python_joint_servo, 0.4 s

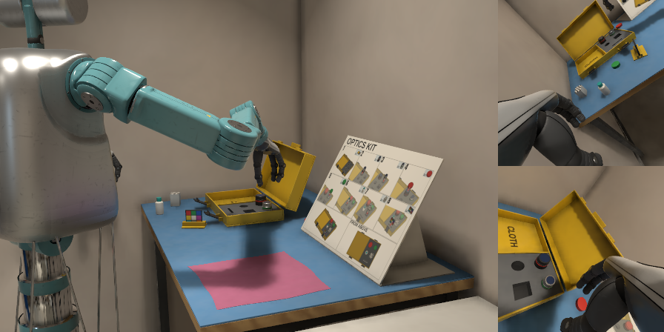R joints 45 54 -43 103 40 -71 43, 535 -326 143, 0 0 -100, 100 -8 0, 53, tips 15 13 124, 21 80 125, 4 81 125. L joints 2 21 -6 139 26 -93 1, 363 198 122, 0 0 -100, -91 41 0, 56, tips 15 -11 124, 21 -82 125, 4 -82 125. Torso joints 381. Base. Camera -705 -1182 480, 79 59 -19, 59 -81 -3
right.servo_j([0.785, 0.938, -0.754, 1.798, 0.698, -1.238, 0.743])
right.gripper.move(0.053)
right.move_thumb(0.015, 0.013, 0.124)
right.move_index(0.021, 0.080, 0.125)
right.move_middle(0.004, 0.081, 0.125)
left.servo_j([0.028, 0.361, -0.112, 2.424, 0.453, -1.626, 0.023])
left.gripper.move(0.056)
left.move_thumb(0.015, -0.011, 0.124)
left.move_index(0.021, -0.082, 0.125)
left.move_middle(0.004, -0.082, 0.125)
torso.move(0.381)
base.move(0.000, 0.000, 0.000)

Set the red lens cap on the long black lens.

right.servo_j([0.864, 0.805, -0.766, 1.311, 0.732, -1.023, 0.510])
left.servo_j([0.029, 0.361, -0.111, 2.425, 0.453, -1.627, 0.023])
left.move_thumb(0.016, -0.012, 0.124)
